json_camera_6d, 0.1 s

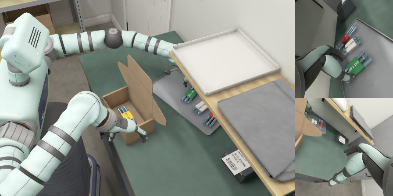R -61 123 830, -1 64 77, 100 -4 5, 81, tips 13 -10 103, 18 89 104, 3 90 105. L 210 -45 1291, 6 56 83, -81 -46 37, 50, tips 13 -8 104, 18 -70 105, 4 -70 105. Base. Camera 1856, 1 -64 -77
{"right": {"position": [-0.061, 0.123, 0.830], "rotation": [-0.066, -0.767, 0.638, 0.998, -0.043, 0.051], "gripper": 0.081, "thumb": [0.013, -0.010, 0.103], "index": [0.018, 0.089, 0.104], "middle": [0.003, 0.090, 0.105]}, "left": {"position": [0.210, -0.045, 1.291], "rotation": [-0.581, 0.696, -0.421, -0.811, -0.455, 0.367], "gripper": 0.050, "thumb": [0.013, -0.008, 0.104], "index": [0.018, -0.070, 0.105], "middle": [0.004, -0.070, 0.105]}, "base": [0.000, 0.000, 0.000]}

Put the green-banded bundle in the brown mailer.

{"right": {"position": [-0.061, 0.123, 0.830], "rotation": [-0.066, -0.767, 0.638, 0.998, -0.044, 0.051], "gripper": 0.081, "thumb": [0.013, -0.010, 0.103], "index": [0.018, 0.089, 0.104], "middle": [0.003, 0.090, 0.105]}, "left": {"position": [0.209, -0.040, 1.296], "rotation": [-0.581, 0.696, -0.422, -0.811, -0.455, 0.367], "gripper": 0.049, "thumb": [0.013, -0.008, 0.104], "index": [0.018, -0.070, 0.105], "middle": [0.004, -0.070, 0.105]}, "base": [0.000, 0.000, 0.000]}
